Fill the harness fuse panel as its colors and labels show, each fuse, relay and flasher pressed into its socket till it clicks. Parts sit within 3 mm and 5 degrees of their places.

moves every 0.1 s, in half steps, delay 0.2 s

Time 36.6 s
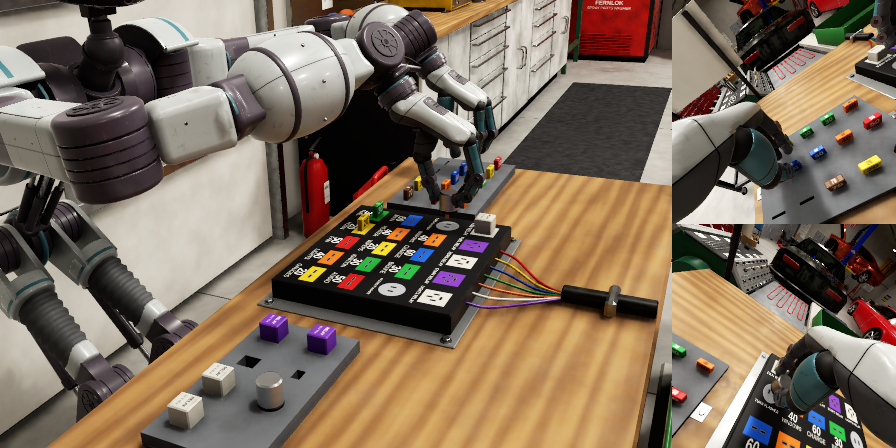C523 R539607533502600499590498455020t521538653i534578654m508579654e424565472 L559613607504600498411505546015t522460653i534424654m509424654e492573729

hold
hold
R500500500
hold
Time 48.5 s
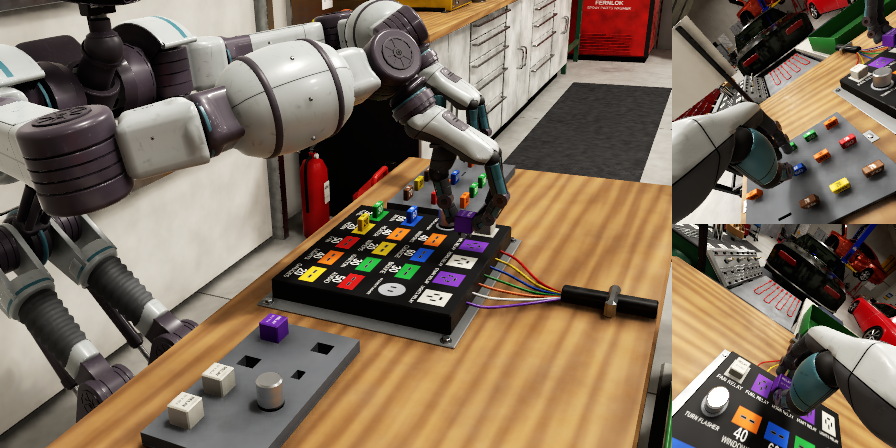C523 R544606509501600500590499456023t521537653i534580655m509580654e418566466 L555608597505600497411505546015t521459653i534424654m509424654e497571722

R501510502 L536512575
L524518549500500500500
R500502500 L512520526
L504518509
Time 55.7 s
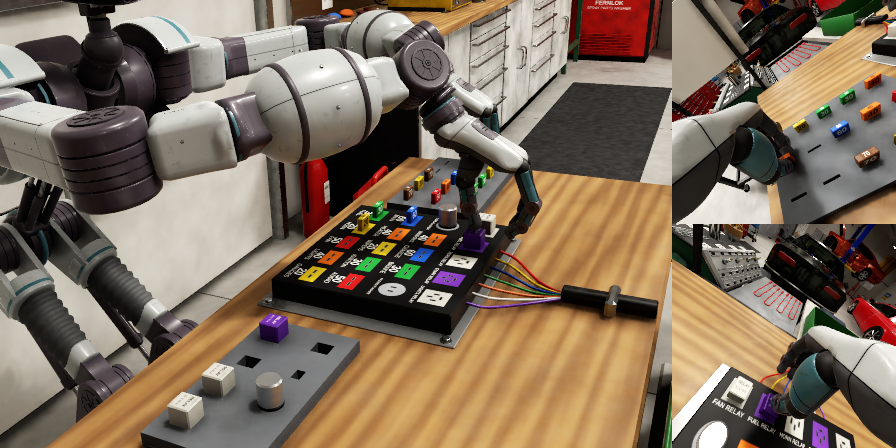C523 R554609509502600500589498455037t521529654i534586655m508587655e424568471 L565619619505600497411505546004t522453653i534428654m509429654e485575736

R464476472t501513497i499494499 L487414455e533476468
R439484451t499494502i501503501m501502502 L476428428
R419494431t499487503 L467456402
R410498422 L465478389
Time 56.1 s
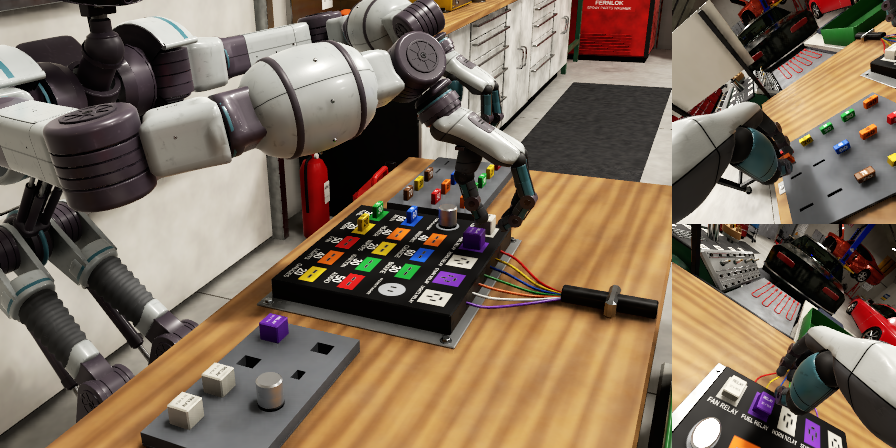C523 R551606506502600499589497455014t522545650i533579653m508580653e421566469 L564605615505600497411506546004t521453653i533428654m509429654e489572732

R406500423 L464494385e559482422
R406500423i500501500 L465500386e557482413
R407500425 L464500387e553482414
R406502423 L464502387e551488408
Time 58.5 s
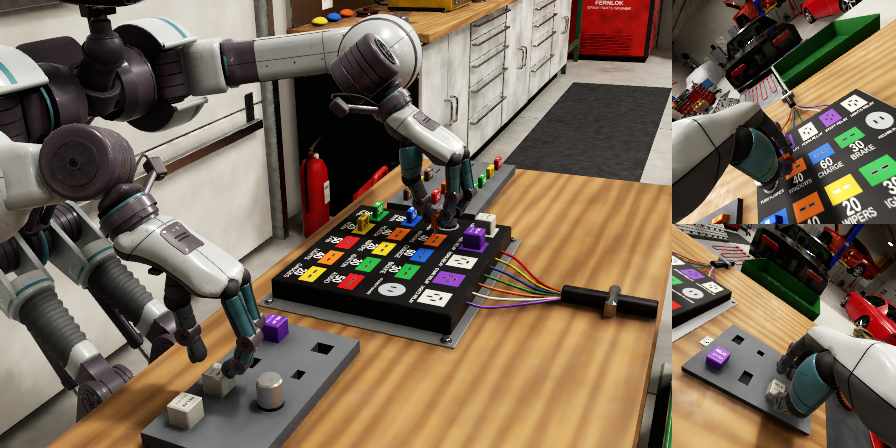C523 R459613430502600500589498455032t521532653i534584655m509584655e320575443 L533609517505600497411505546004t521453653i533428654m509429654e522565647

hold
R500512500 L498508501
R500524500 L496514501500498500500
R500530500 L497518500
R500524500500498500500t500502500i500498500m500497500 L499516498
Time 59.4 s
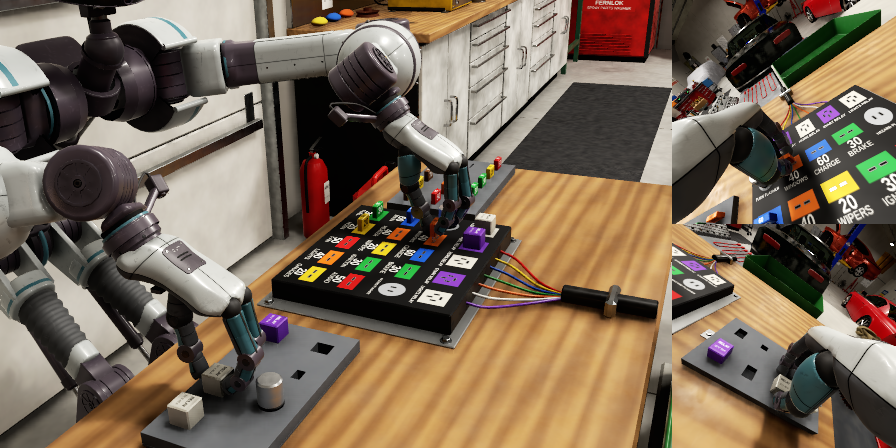C523 R459619430502600499590498456028t521534653i534582655m509582655e320576443 L532612517505600497411506545004t521453653i533429654m509429654e522566647

Rt501509498i499496499m499495498
Rt501515496i499494498m499493497
Rt502517496i499493498m500492497
Rt501518496i499492498m500491497
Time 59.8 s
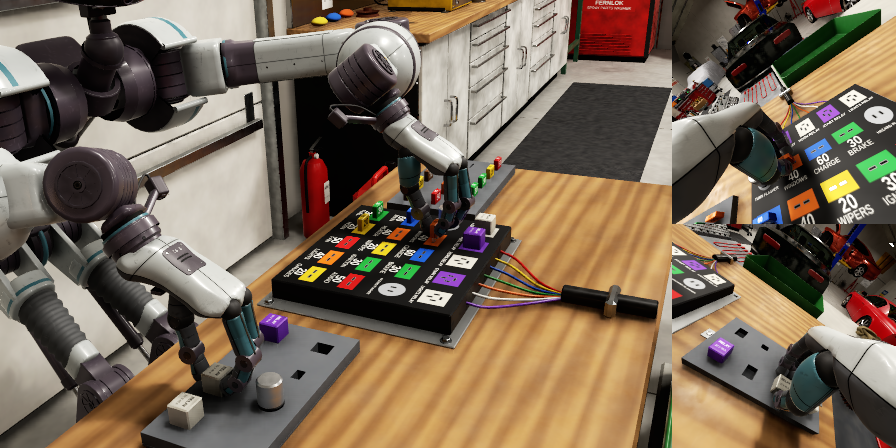C523 R459619431502600499590498456024t521535653i534580655m509579655e320577443 L532613517505600497411506545004t521453653i533429654m509429654e522566647

hold
L500508500t503476491i498512496m499512495
Rt501517495 L500514500t505464484i497518493m499518491
L500522500t505464483
L500530500i497518492
L500534500
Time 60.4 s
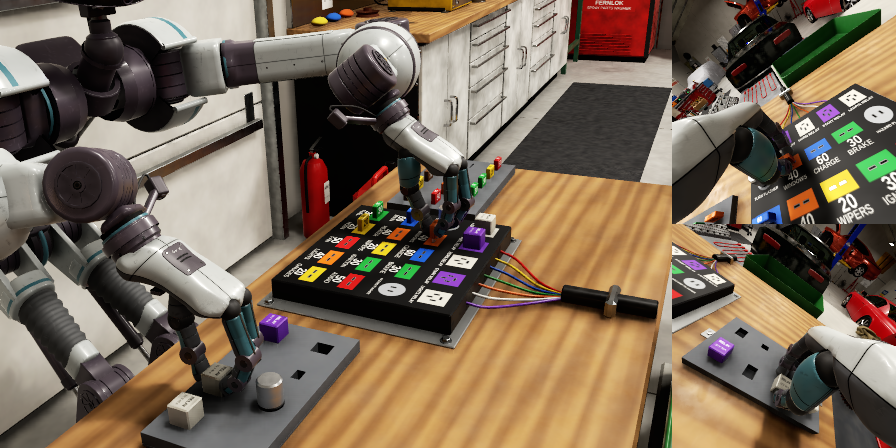C523 R459619431502600499590498456023t521536653i534580655m509579655e320577443 L532614517505600497411506545003t521452653i533429654m509429654e522567647

L500532500m497518491
L500522500t505464482
L500508500
L502500499
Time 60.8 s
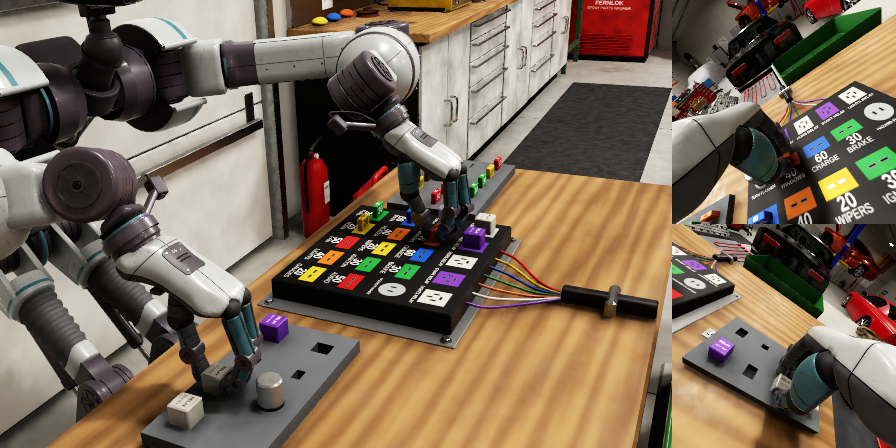C523 R459619431502600499590498456023t521536653i534580655m509579655e320577443 L532615517506600496411507545002t521451652i533429654m510429654e522568647

Le499492496
hold
hold
hold
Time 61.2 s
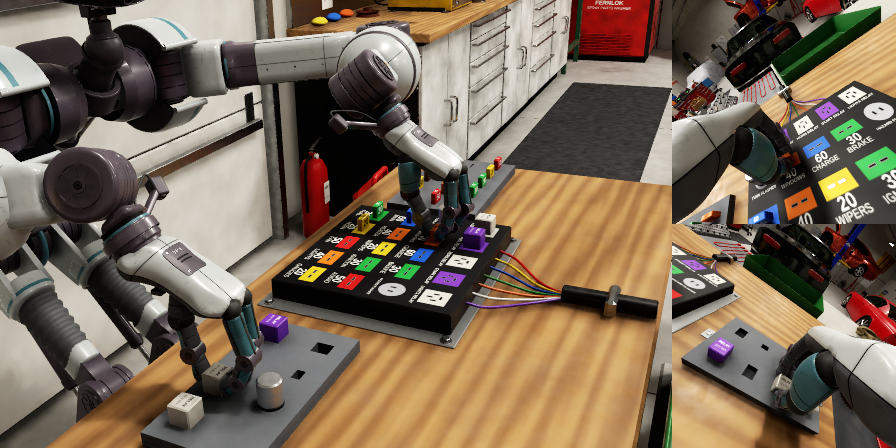C523 R459619431502600499590498456023t521536653i534580655m509579655e320577443 L532615517505600497411506545002t521452652i533429654m510429654e522568647

R500484500e500490500 L500500500t502481493i499509497m498509496
R501464502e504486499 L500498500t500499500i500501500m500501500
R517440513e522478496 L500496500t500501500i500499500m500499500
R536430528 L500492500
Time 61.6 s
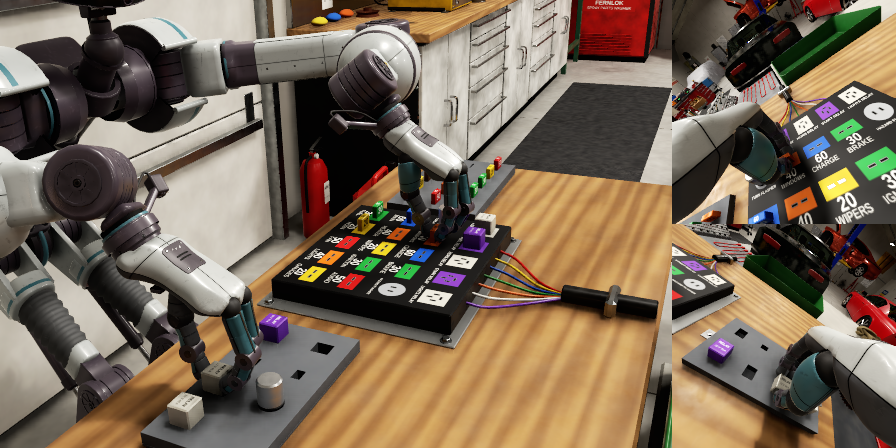C523 R459617431502600499590498456023t521536653i534580655m509579655e320576443 L532615517505600497411506545003t521452653i533429654m509428654e522567647

R559442549 L500476503t500500499i500499499m500499499
R575464564 L502458509t500500499
R585484571 L507446537t500503500i500497500m500497500
R588492572 L516446568t500505500m500498500e496474565
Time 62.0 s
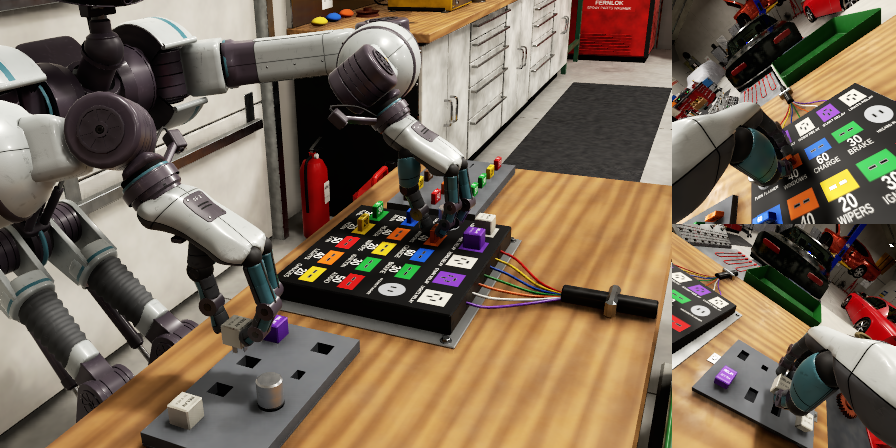C523 R467606437502600500590498456023t521536653i534580655m509579655e327572442 L532612518505600497411506545007t521454653i533427654m510426654e522566647

R588500575e596490499 L523462598t500505501i500498501
R587498577e597486503 L523480612m499500500
R586500576e598486507 L525496618
R586500573 L525498618
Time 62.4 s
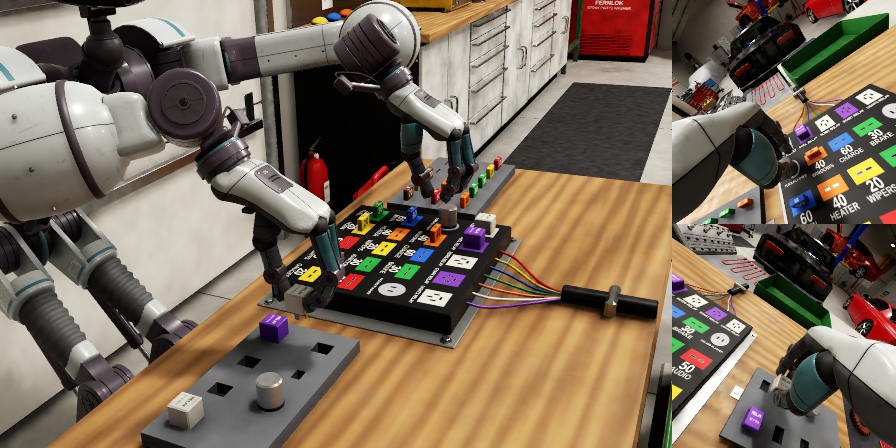C523 R485604452502600500590498456023t521536653i534580655m509579655e346571441 L535603532505600497411506545014t521458653i533424654m510425654e521562659

R588502572 L524500617501502502500
R586500573 L524500617
R586500573 L527504617e460514614
R586498573 L526512615e455514608
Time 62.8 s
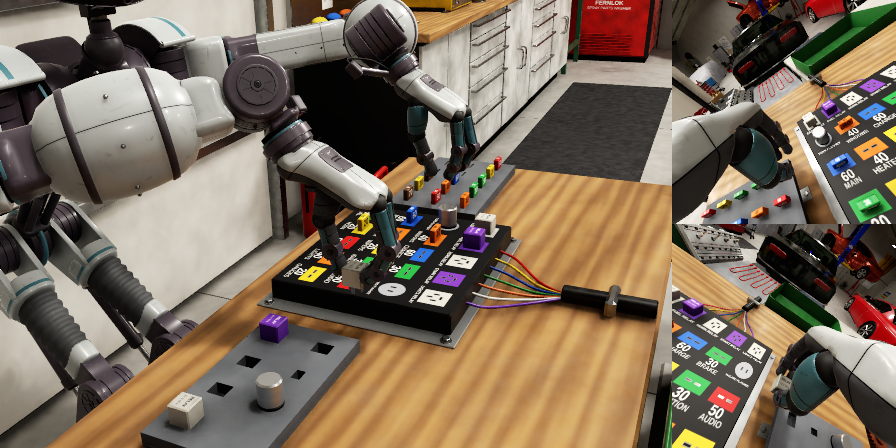C523 R502604467502600500590498456023t521536653i534580655m509579655e366569443 L540602556505600497411506546015t521459653i533424655m509424654e517565683

R586500573499502498500 L521528599e456514595
R586498573 L516542578
R586502573 L509546546
R584506570 L504540519
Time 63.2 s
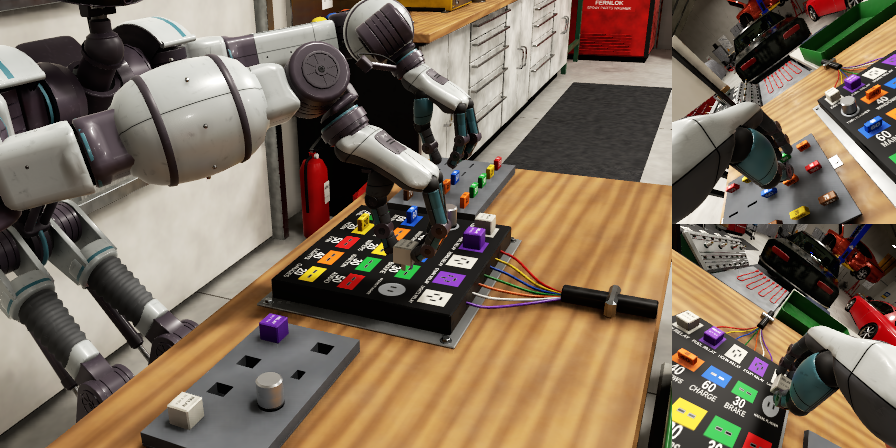C523 R520604482502600500589498455023t521536653i534580655m509579655e387568449 L545606578505600497411506546015t521459653i533424655m509424654e508568705

R576510563 L502524503
R562514551 L502514499
R538518534
R519518519
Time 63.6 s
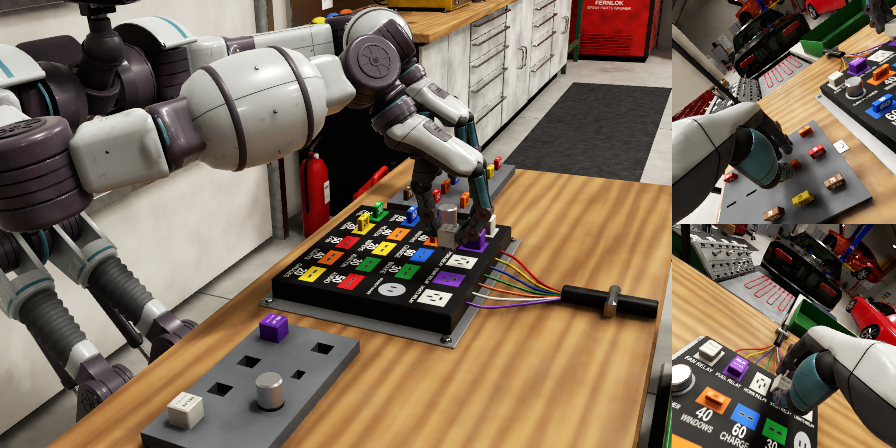C523 R536605495501600500589499455023t521536653i534580655m509579655e405567458 L546613582505600497411505546015t521459653i533424655m509424654e505571711

R505516504
R502510499
R500506500
hold
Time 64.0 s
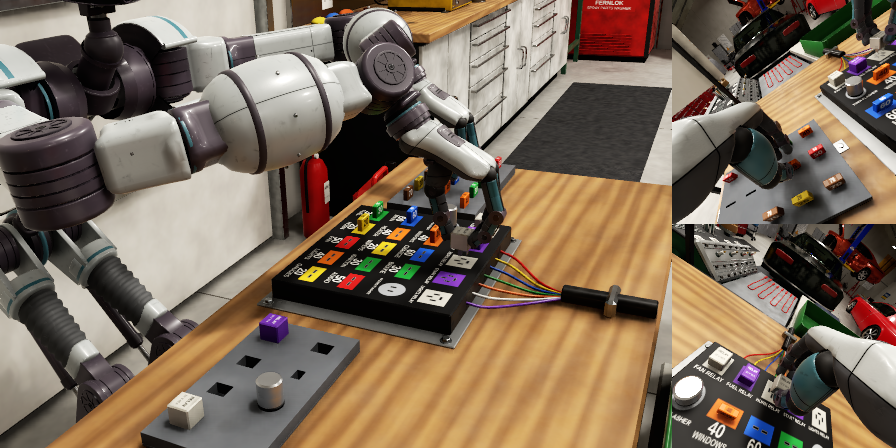C523 R540609499502600499589498455023t521536653i534580655m509579655e411568461 L546613582505600497411505546015t521459653i533424655m509424654e505571711

hold
hold
hold
R500506500500498500500t502522493i498489496m499489495
R500510500500496500500t502523493m499488495
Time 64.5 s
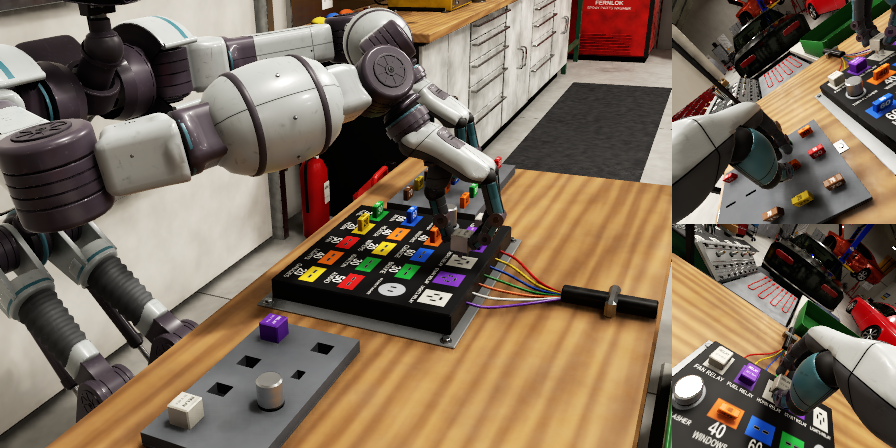C523 R540609499502600499589498455023t521536653i534580655m509579655e411569461 L546613582505600497411505546015t521459653i533424655m509424654e505571711

R500514500500496500500
R500514500i499489497
R500516500
R500514500
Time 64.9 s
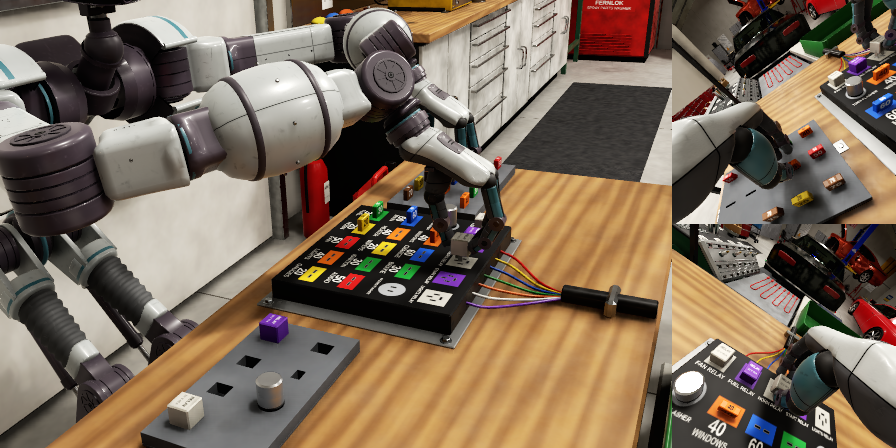C523 R540611499502600499590498457022t521536653i533579654m509579655e411570461 L546613582505600497411505546015t521459653i533424655m509424654e505571711

R500510500
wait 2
R500512500t501512497i499494499m499494498
Rt500501500i500500501m500499500
R500510500t500499500i500501500m500501500
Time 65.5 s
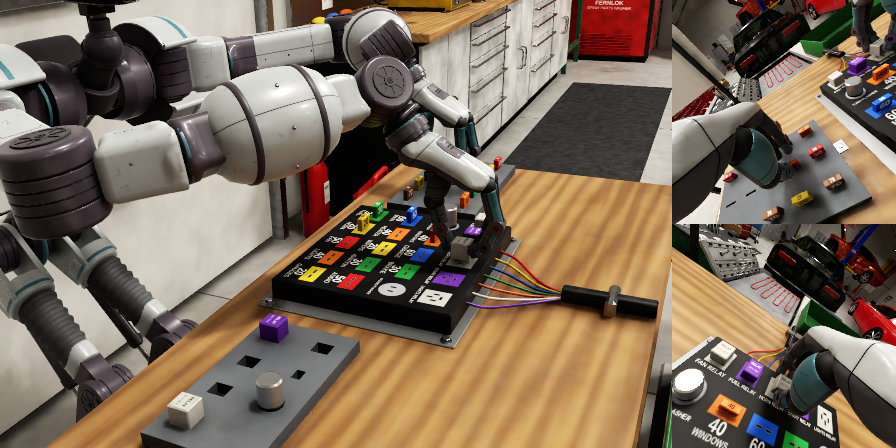C523 R540613499503600499590497457022t521536653i534579654m509579655e411571461 L546613582505600497411505546015t521459653i533424655m509424654e505571711

R500508500
R500502500t500499500i500501499m500501500
R500494500m500501500
R500480500t500496500i500505500m500505500
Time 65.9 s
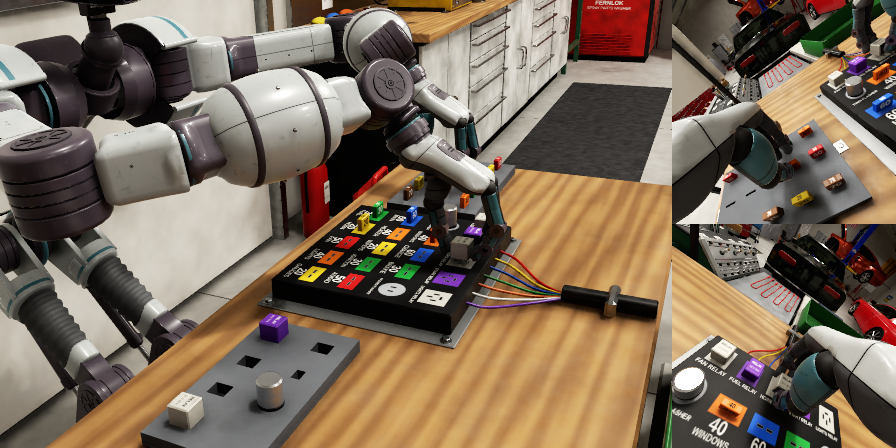C523 R540614499502600499590498457026t521534653i534581655m509580655e411571461 L546613582505600497411505546015t521459653i533424655m509424654e505571711

R500468500t500495499i500506500m500507499
R506464498i500504500m500505499
R512468493t500498500m500502500
R526482488
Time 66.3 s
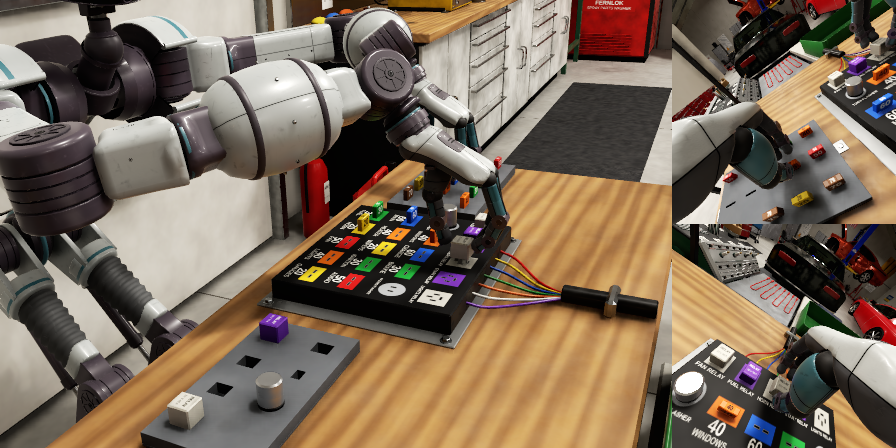C523 R540609499502600499590498457035t521530653i534586654m509586654e411570461 L546613582505600497411505546015t521459653i533424655m509424654e505571711

R534496485 L500504500
R529510486t500501500 L500514500500502500500
R517520490 L502524499
R508534497 L500526500
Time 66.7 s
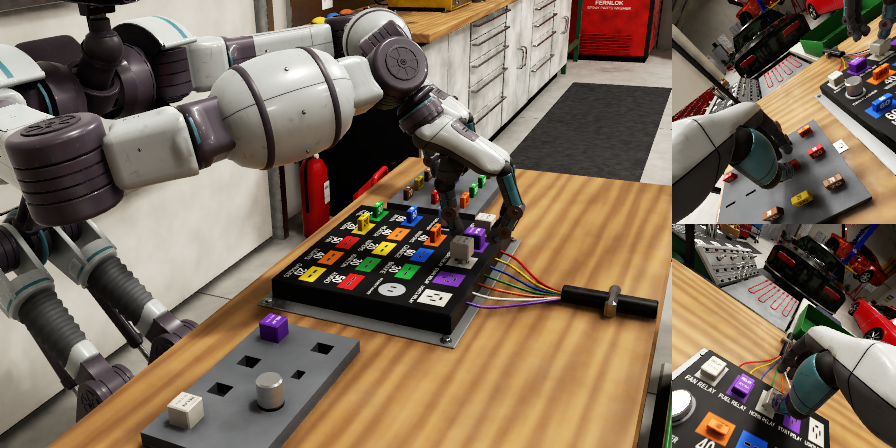C523 R545606497502600500590498457037t521529653i534586654m509586655e414568463 L546614582505600497411505546015t521459653i533424655m509424654e505571711

R502546499 L500522500t500498500i500502500m500501500
R499552498 L502516499t500495500i500505500m500504500
R502552496 Li500505500
R505528496 L505508496t500495500i500506500m500504500
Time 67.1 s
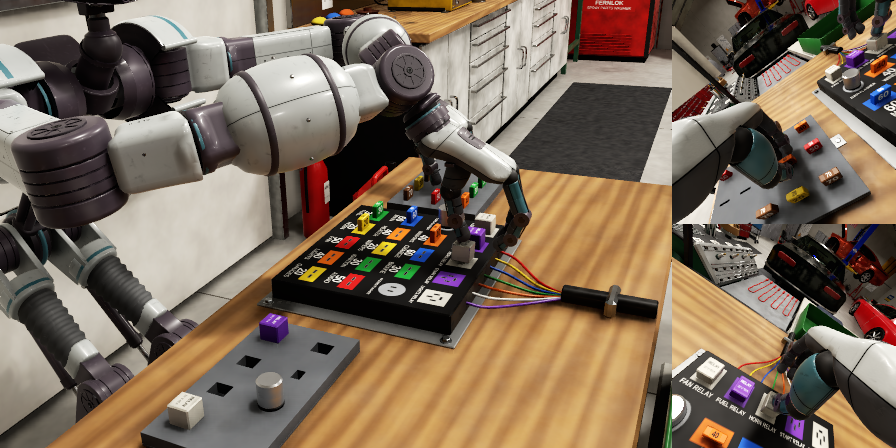C523 R546609496502600500590498457036t521530653i534586654m509586655e415569464 L546618582505600497412506546013t521459653i533425655m509425654e505573711

R505510496t501499501 L505508496t501500500i500506500m500504500
R503506498 Lt501497499i500502499m500501500
Rt502499501 Lt501490497i499504498m500503499
Lt502483494i498505497m499505497
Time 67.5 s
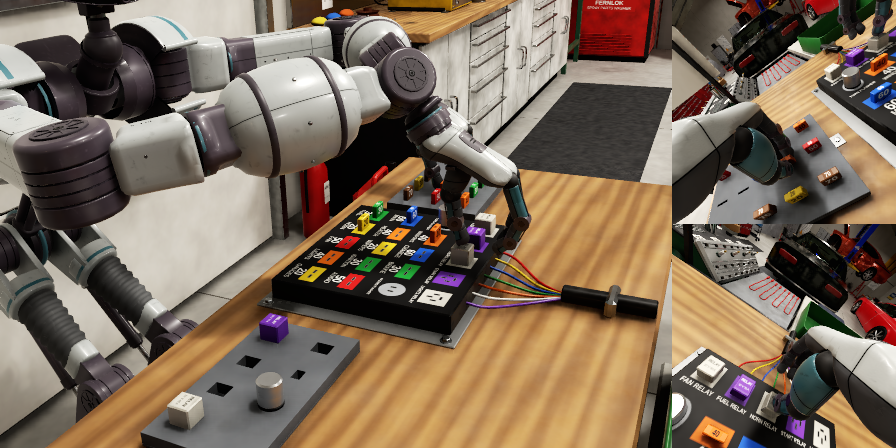C523 R547610496501600501590500457037t520529653i534586654m509586655e415570464 L546619582505600497412506546006t521457654i534430656m509429655e505573711

Rt502501501 Lt502483494i498507497
Li499508497m499507497
R502504499t501501500m500499500 L502490499t501485495i499509497
R502498499t501506499i499498500m500497499 L502472499
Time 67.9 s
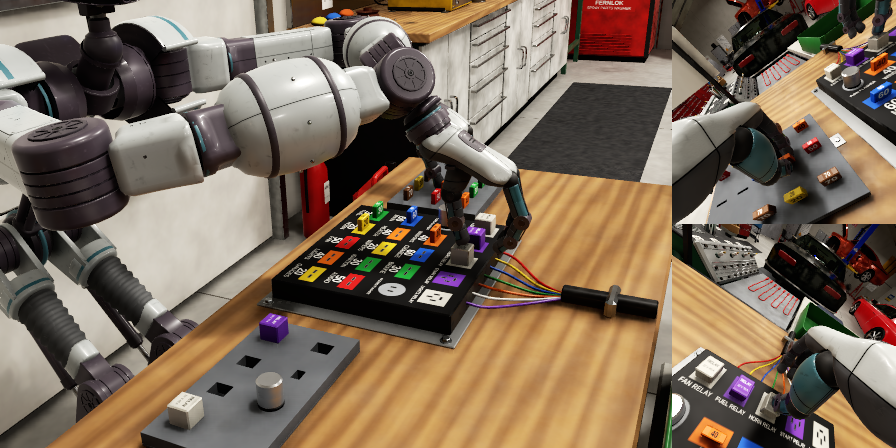C523 R547609496502600500590498457037t521529654i534586654m509586655e415569464 L546619582505600497412506546004t521453652i533429655m508429654e505573711

R496488498t501512497i499495499m499494498 L496448488
R485476494t501517496i499492499m499492498 L487430470e517472470
R461474481t499498500i500499500m500501500e465482476 L473430443e530466443
R431486464t499492502i501502501m500503502 L459450418e538466420
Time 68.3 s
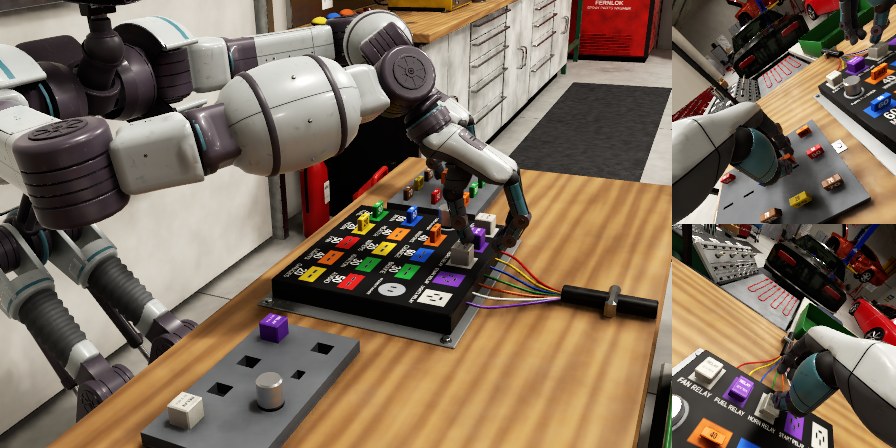C523 R547608496502600500590498457026t522537652i533583654m509582653e415569464 L546612580505600497412505546004t521453653i534430655m508429654e505572711

R410488449 L451472400
R398500446 L447492392
R395504446 L450500393e538486390
R395502446 L451502394e533486386
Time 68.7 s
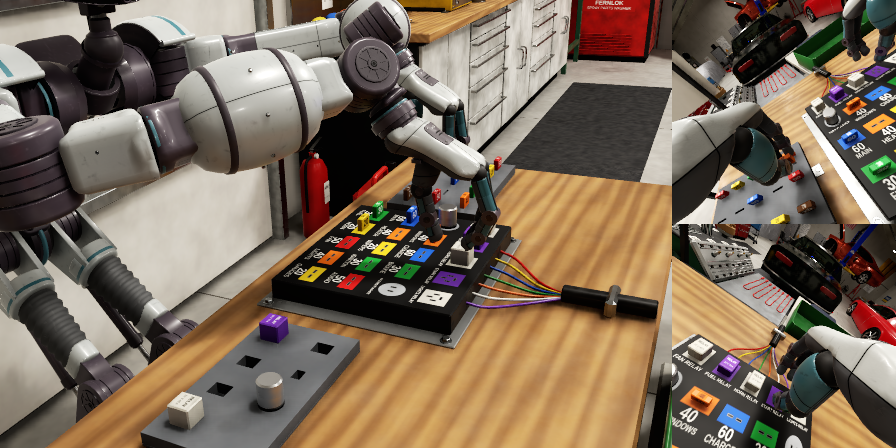C523 R532605488503600499590497457031t521533653i534584655m509584655e403566457 L537603564505600497412505546004t521453653i534430655m508429654e512566696

R394500447502502503500 L450500395e527484388
R394498447 L447500395500500500500e521486380
R394498447 L451504400e515488389
R392502445 L455516409m500508496e509494398
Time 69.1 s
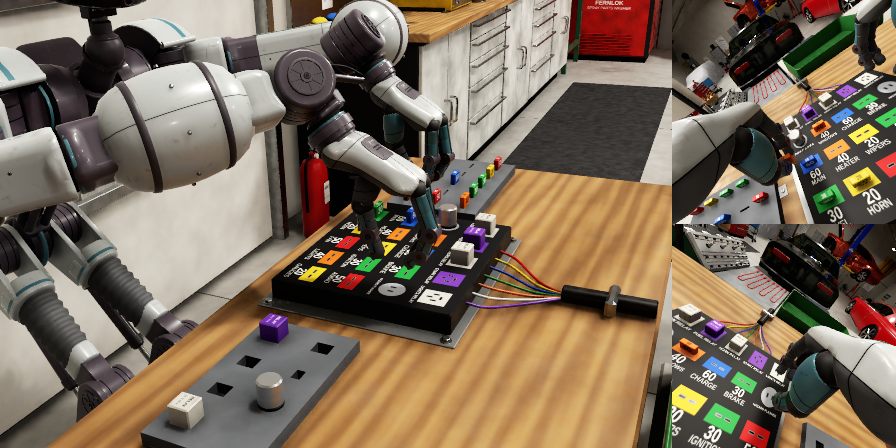C523 R511605478502600499590498456031t521532653i534584655m509584655e382569447 L527603542504600497411505546004t521453653i534430655m508429654e519563674

R395502446 L467522432e504502422
R395502446 L481524461
R401510451 L492520486
R413524457 L499514498
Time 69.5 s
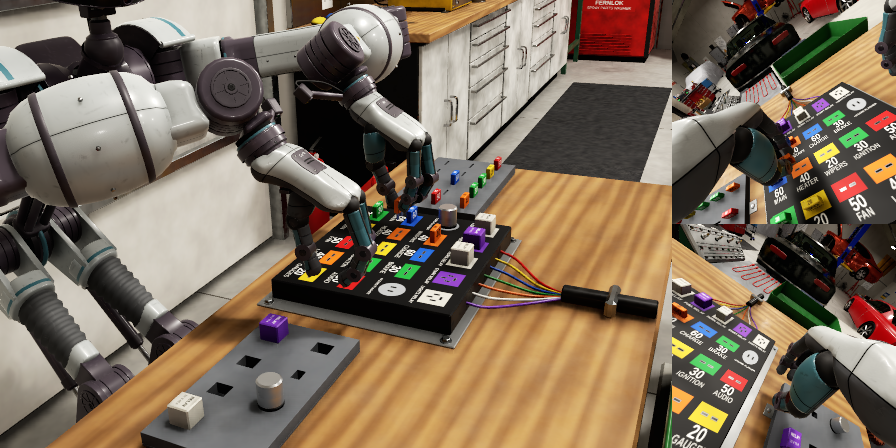C523 R489605466502600499590498456032t521532653i534584655m509584655e359570442 L519606525504600498411505546004t521453653i534430655m509429654e521562653

R437532469500502503500 L500508500
R467532482
R490528493
R499520498
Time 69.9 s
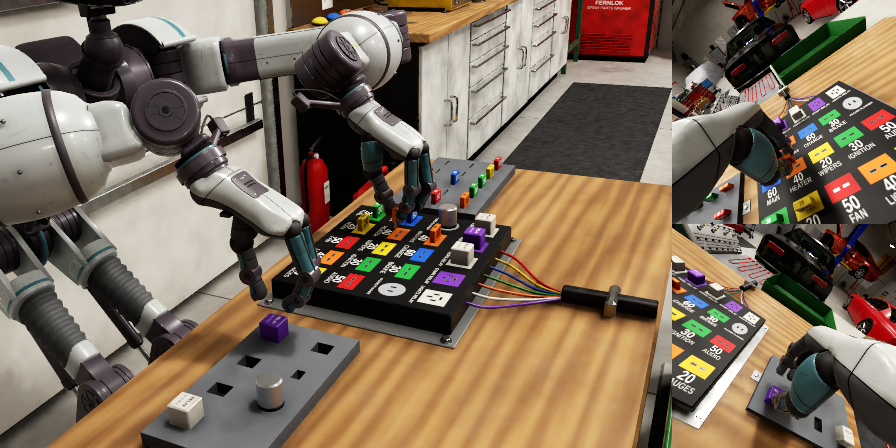C523 R474610459502600499589498455032t521532653i534584655m509584655e339573441 L518609524505600497411505546004t521453653i534430655m509429654e521563651

hold
hold
R500500500
hold
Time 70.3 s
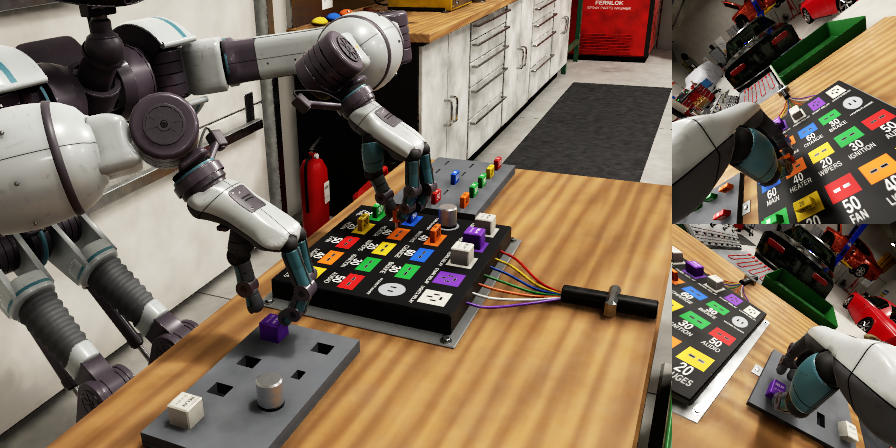C523 R473613458501600499589499455032t521532653i534584655m509584655e337574441 L518609524504600497411505546004t521453653i534430655m509429654e521564652

hold
hold
R500512500 L499508498500494500500
R500526500499500498500 L499516498500490500500
R500532500 L499520498
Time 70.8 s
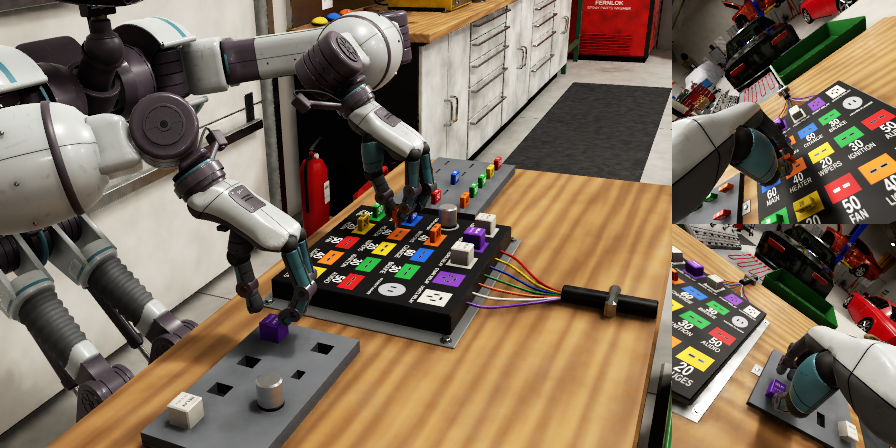C523 R473613458501600499589499455032t521532653i534584655m509584655e338574441 L518609524504600497411505546004t521453653i534430655m509429654e521563652

R500526500t500504500i500498500m500497500 L502516499
R500514500t500507500i500495500m500494500 L501512502
Ri500494500 L501510502
R502502499t500501500i500494500m500497500 L500512500
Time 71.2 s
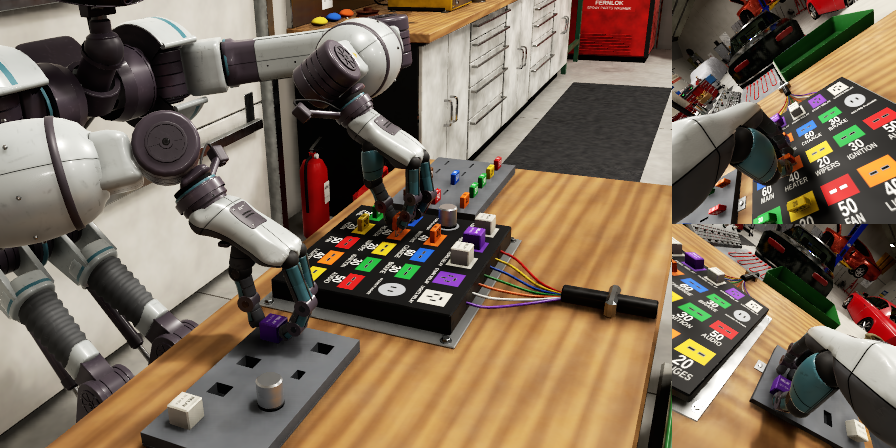C523 R473619458502600499589498455029t521533654i534583655m509583655e337576441 L518612524504600498410505542003t521453653i534430655m509429654e522565650

R502504499t500505498i499498499m500497498
Rt501512496i499496498m500495497
Rt502519495i499494498m500493497
Ri499493498
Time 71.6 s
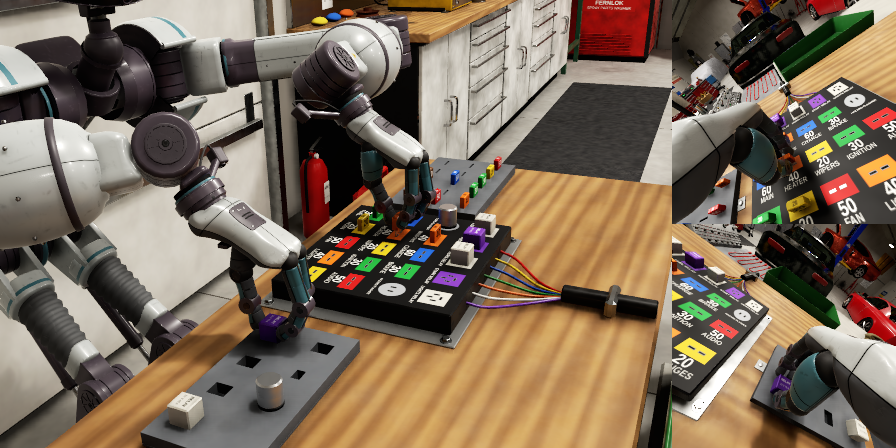C523 R473619458502600499589498455025t521535654i534580655m509580655e337576441 L518612524505600497410506542003t521453653i534430655m509429654e522565650

Rm500492497
hold
Ri499492498
hold
R503504498
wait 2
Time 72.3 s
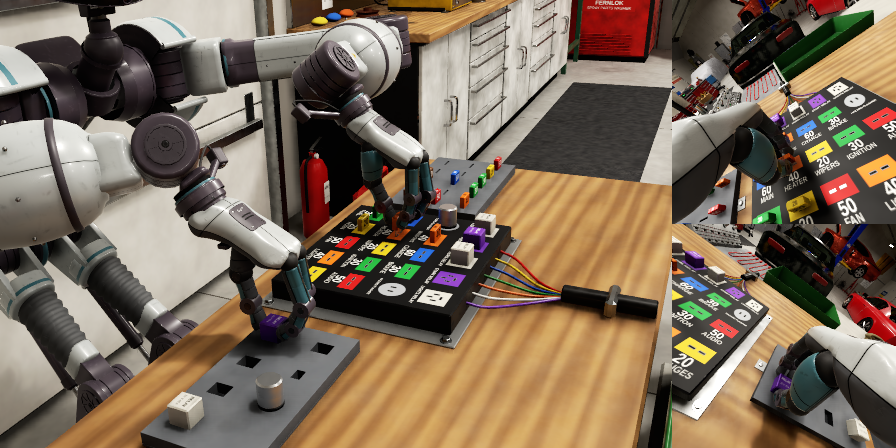C523 R473619458502600499589498455023t521537653i534580655m509580654e337576441 L518612524505600497410506542003t521453653i534430655m509429654e522565650

hold
L501514502t502478492i497512495m499511495
L501518502t503475491i497514495m499513494
L501522502
L503526500t503475490i498514495
Lt503474490m498512495
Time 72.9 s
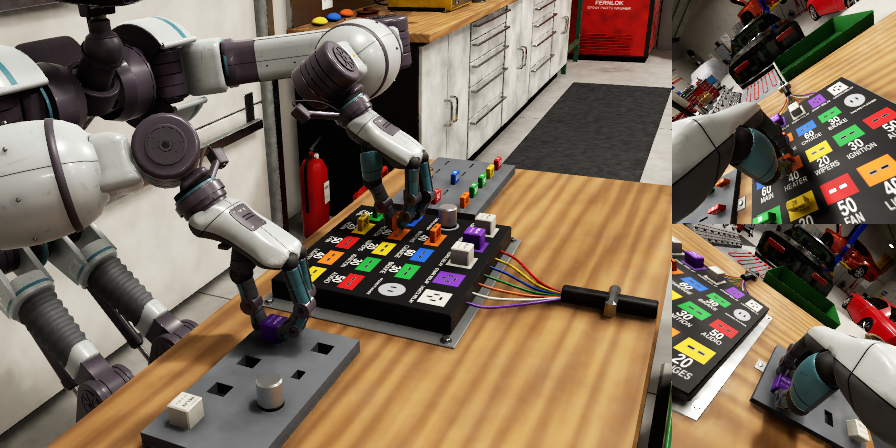C523 R473619458502600499589498455023t521537653i534580655m509580654e337576441 L518612524505600497410506542003t521453653i533430654m509429654e522566650

L503526500
hold
hold
L501510502t503477491i497512495m500510495
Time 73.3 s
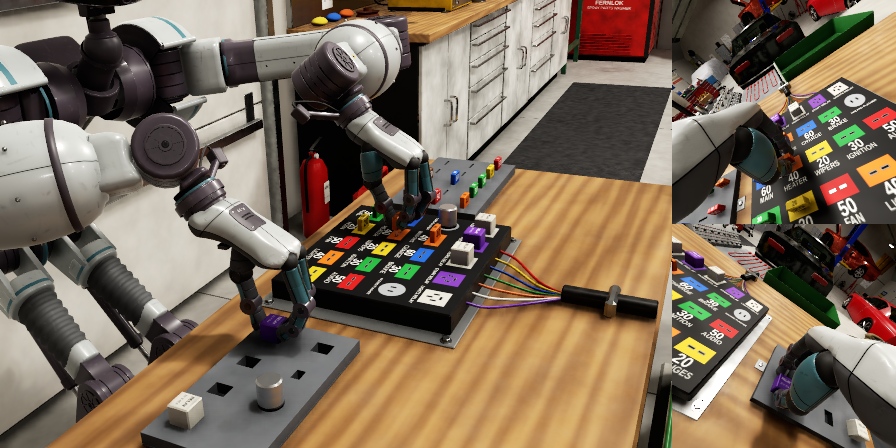C523 R473619458502600499589498455023t521537653i534580655m509580654e337576441 L518612524505600497410506542003t521453653i534430655m508429654e522566650

L501498502t503479492i497511496m500509496e499490498
Re500492500 L503496500t502481493i498510496
Lt502482494m499508497
L501496502i499509497
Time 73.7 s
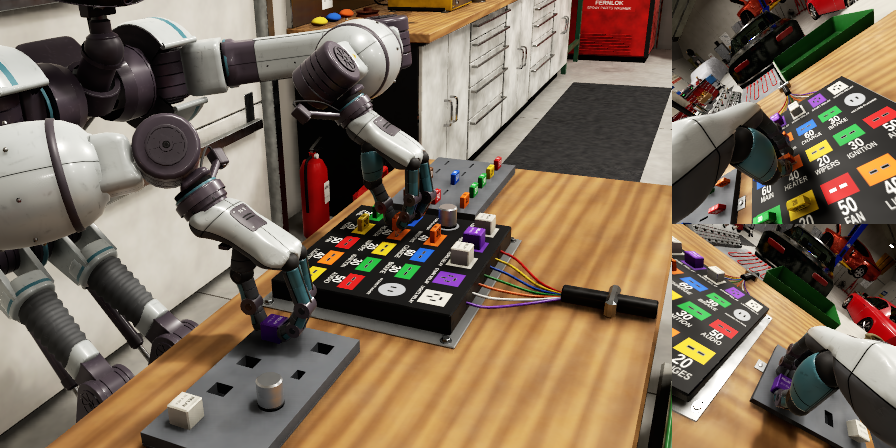C523 R473619458502600499589498455023t521537653i534580655m509580654e337577441 L518612524505600498409505542003t521453653i533430655m509429654e522565650

L501498502499502498500t502483494
L501504502i498508497
L501510502t502484495
L500512500
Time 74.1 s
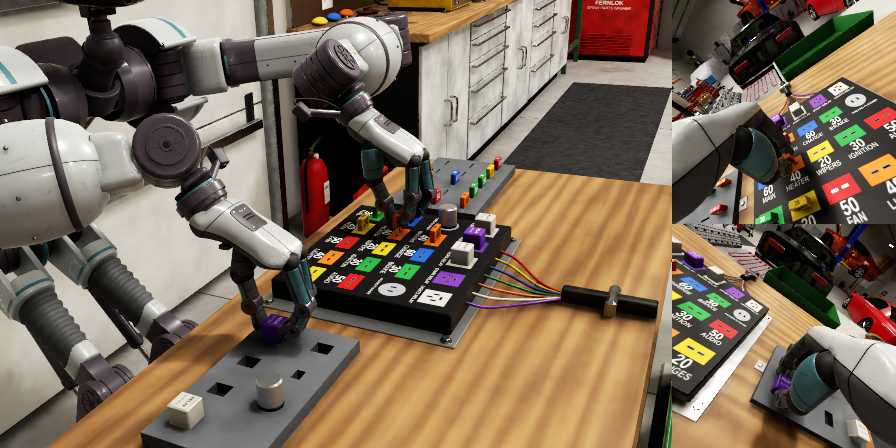C523 R473619458502600499589498455023t521537653i534580655m509580654e337575441 L518612525505600497410506543003t521453653i534430655m509429654e522565651

L500512500
L500510500m500507496
hold
Lm499507497
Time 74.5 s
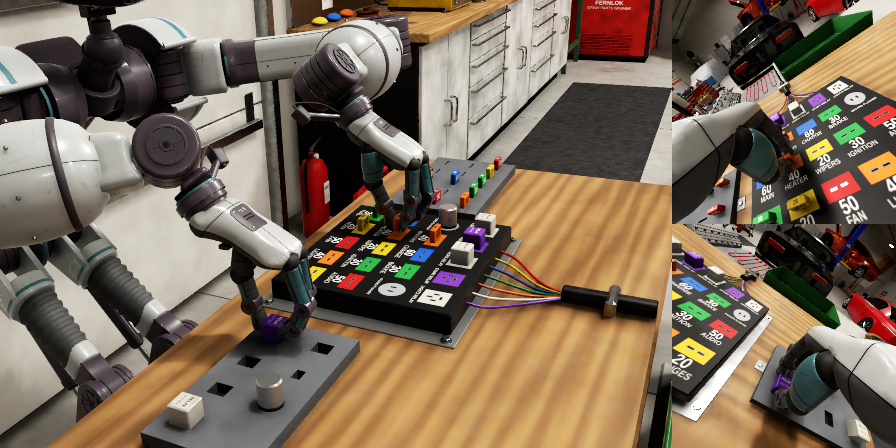C523 R473619458502600499589498455023t521537653i534580655m509580654e337575441 L518613525505600497410506543003t521453653i534430655m509429654e522566651

hold
hold
L500510500t501492498i499504499m500504499
Lt500501500i500501500m501500500
Li500499500
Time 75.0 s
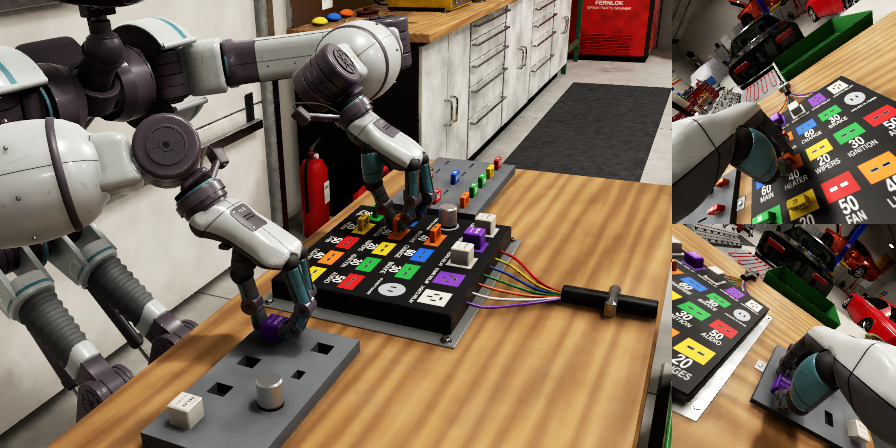C523 R473619458502600499589498455023t521537653i534580655m509580654e337575441 L518613525505600497410506543004t521453653i534430655m508429654e522566651

L503504500t500501500m500499500
L502500499i500499500
L500492500t500501500i500499500m500498500
L500478500t500505499i500494499m500495499
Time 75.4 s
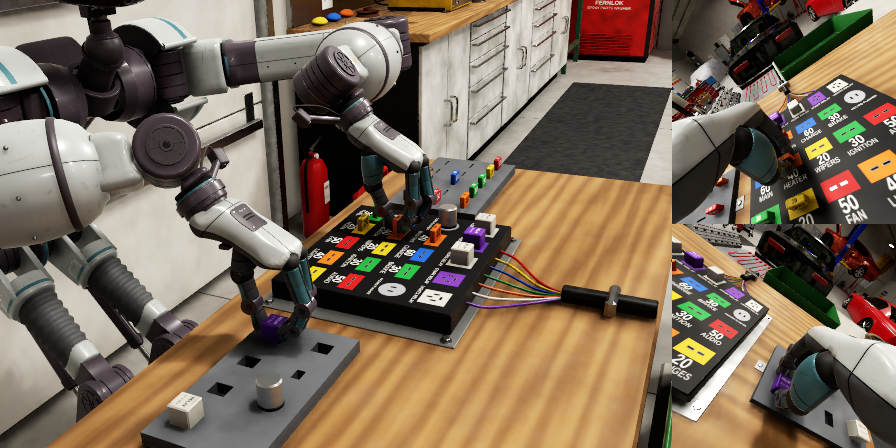C523 R473619458502600499589498455023t521537653i534580655m509580654e337575441 L519614525505600497410506543007t521456653i534428655m509427654e522566651

L500464500t500507500m500494500
L505460496t500505500i500495500m500496500e498476497
L509468496e498478497
L518482491
